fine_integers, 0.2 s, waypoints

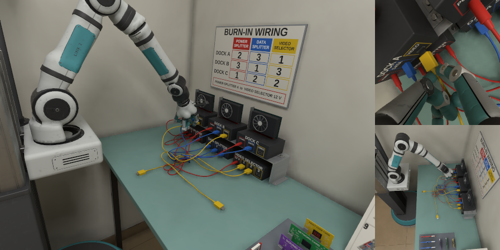R 644 50 917, 52 18 -84, -86 12 -50, 39, tips 0 28 99, 8 -3 147, 16 22 108, -16 22 108, -9 -2 147. Base. Camera 16 -758 1305, 56 75 -36, 81 -58 6
64430,4995,91736,-17639,19019,-3086,3889,0,2834,9949,837,-309,14747,1579,2212,10818,-1564,2178,10802,-871,-239,14673,0,0,0

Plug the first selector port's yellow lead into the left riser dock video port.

64815,4963,91743,-17636,19012,-3092,3839,0,2782,9976,-616,1,13877,1571,2209,10821,-1597,2156,10817,668,-290,13772,6,5,0
